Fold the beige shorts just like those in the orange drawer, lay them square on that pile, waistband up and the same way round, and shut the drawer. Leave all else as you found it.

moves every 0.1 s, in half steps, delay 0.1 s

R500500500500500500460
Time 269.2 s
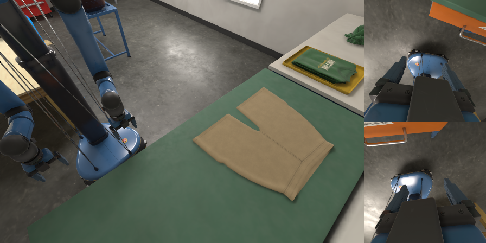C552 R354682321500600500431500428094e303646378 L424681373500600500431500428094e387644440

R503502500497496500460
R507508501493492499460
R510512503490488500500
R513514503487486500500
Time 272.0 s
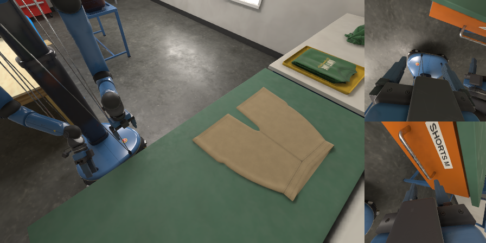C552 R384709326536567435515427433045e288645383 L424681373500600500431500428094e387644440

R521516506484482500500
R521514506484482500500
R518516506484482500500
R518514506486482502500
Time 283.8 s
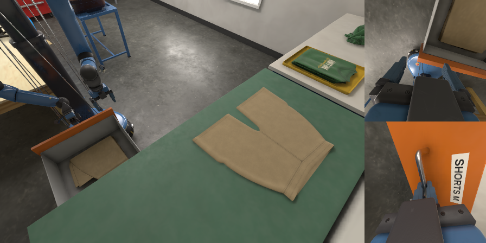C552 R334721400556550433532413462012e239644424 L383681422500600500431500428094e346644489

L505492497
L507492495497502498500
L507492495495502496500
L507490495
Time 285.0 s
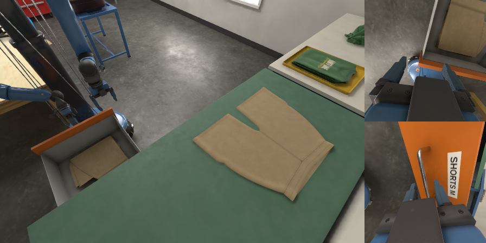C552 R329714405547569444544427447045e230641422 L389674418507599491428499431094e347644488

R487458497520500516500 L512486491495502493500
R482452494520500516500 L512484491495502496500
R481448492520500516500 L512484491495502496500
R482444491519500518500 L510486490494502495500
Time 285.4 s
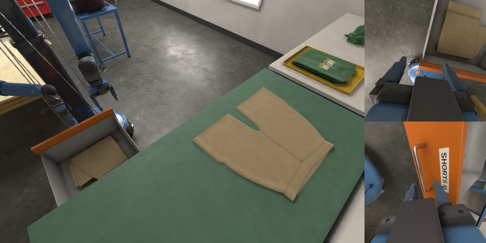C552 R325704404537582456552443437045e225639428 L391671416511599487427500432094e347644487

R484440488519500518500 L510486490494502495500
R491432483519500518500 L511486493495502496500
R498422476519500518500 L512486491497502495500
R505422468519500518500 L512486491497502495500
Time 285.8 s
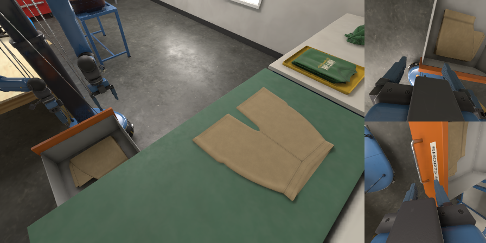C552 R323688400526592470559460430045e230641436 L394668414515598483426500433094e348643486

R508430463518502516500 L512486491495502496500
R512444461516504512500 L512486491494500495500
R518456458513506510500 L511486493494500495500
R521464453509510507500 L508488493495502496500
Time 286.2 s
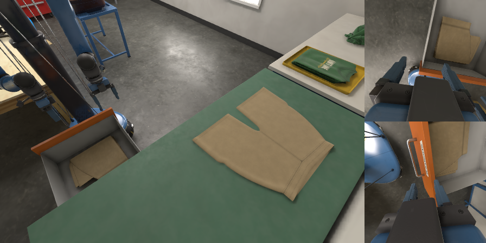C552 R325675392517597481561475425045e248645435 L396665412518596479425500434094e348643486

R527470450506512505500 L508488493498502496500
R531476448506512505500 L508488493498502496500
R535478446508510503500 L509490492495502496500
R539482444506510502500 L509490492495502496500
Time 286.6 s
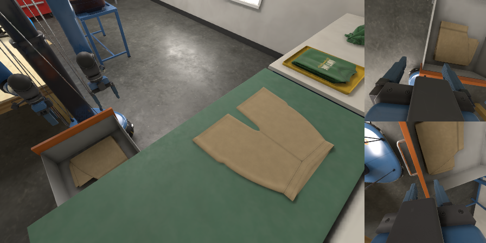C552 R332669380512598486555482418045e264646427 L398663411520595477424500435094e349643485

R540486445505508504500 L507490495497502498500
R538490448505508504500 L505490497497500498500
R535494452504508501500 L505492497497500498500
R521498470 L504496498
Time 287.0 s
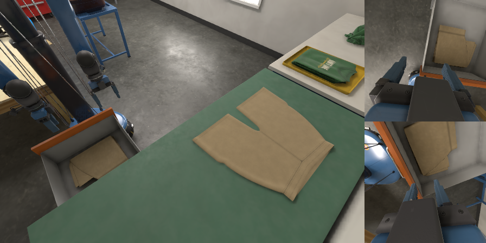C552 R341667369509599489550486414045e277644417 L400661409522594474424500436094e349643485

R506498492500502500500 L501498498
hold
hold
R500500500
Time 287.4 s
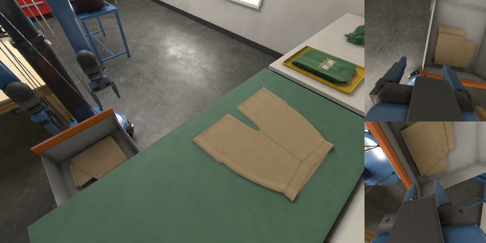C552 R342667368509599489549486414045e278644416 L400660409522594474423500436094e350643485

hold
B501501500
B503506501
B507512502
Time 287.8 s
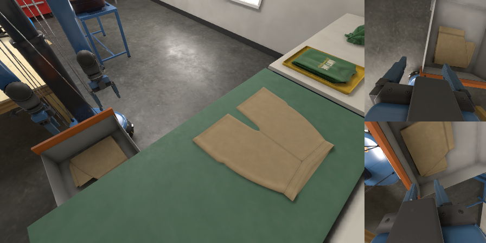C552 R343667368509599490549486414045e280644417 L400660409522594474424500436094e351643485

B511518503
B515524504
B518530505
B522535506
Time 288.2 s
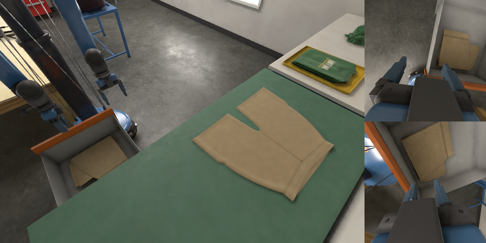C552 R356667372509599490550486415045e292644420 L413660414523594474424500435094e362643489

B524540507
B527544508
B529548509
B531552509
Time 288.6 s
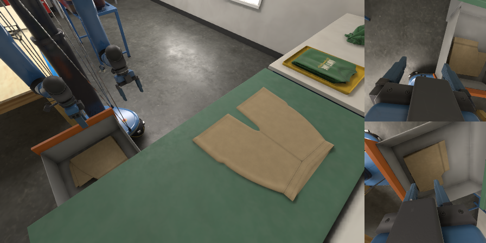C552 R380667379510599490552486416045e315644426 L437660423523594475426500433094e384643496

B533555509
B535557510
B535558511
B536560510
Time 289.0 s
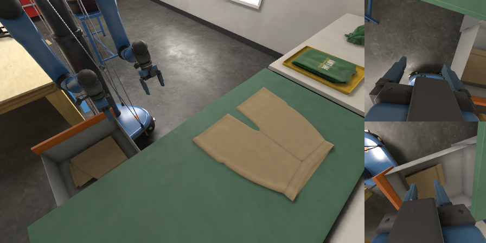C552 R412667390510599490555486418045e346644434 L467661436524594476428500430094e412643507

B536560510
B536560511
B535558511
B535557510
